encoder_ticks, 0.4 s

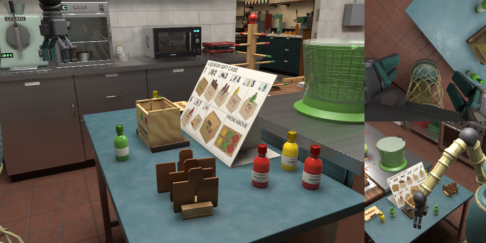R joints 158 -7 43 115 -15 -45 53, 516 151 289, 0 0 -100, 0 -100 0, 112. Torso joints 643. Base. Camera -127 -859 417, 77 55 -32, 57 -82 -2
3840,1971,2540,3356,1877,1536,2655,112,643,0,0,2048

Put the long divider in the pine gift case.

3847,1983,2527,3379,1876,1549,2655,109,643,0,0,2048
